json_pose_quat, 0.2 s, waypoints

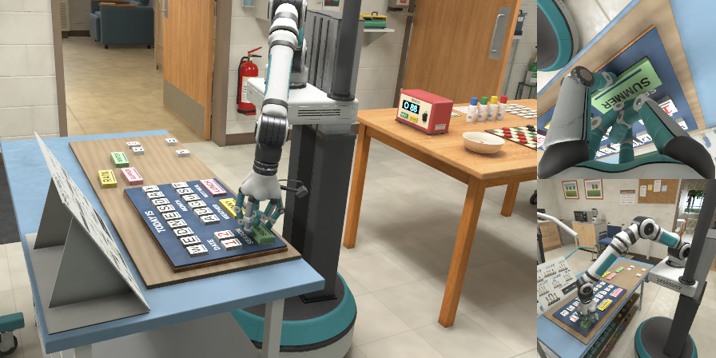R 342 582 52, 10 -1 -100, 99 14 9, 36, tips 0 -36 146, -20 7 93, 12 17 148, -11 17 148, 13 4 122. Base. Camera 769 1767 684, -33 -87 -37, -94 33 7
{"arm": {"position": [0.342, 0.582, 0.052], "rotation": [0.040, 0.654, 0.755, 0.027], "gripper": 0.036, "thumb": [0.000, -0.036, 0.146], "index": [-0.020, 0.007, 0.093], "middle": [0.012, 0.017, 0.148], "ring": [-0.011, 0.017, 0.148], "little": [0.013, 0.004, 0.122]}, "base": [0.000, 0.000, 0.000]}

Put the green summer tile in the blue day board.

{"arm": {"position": [0.341, 0.584, 0.050], "rotation": [0.039, 0.653, 0.755, 0.028], "gripper": 0.021, "thumb": [0.000, -0.026, 0.143], "middle": [0.010, 0.012, 0.146], "ring": [-0.009, 0.008, 0.144], "little": [0.014, 0.005, 0.121]}}
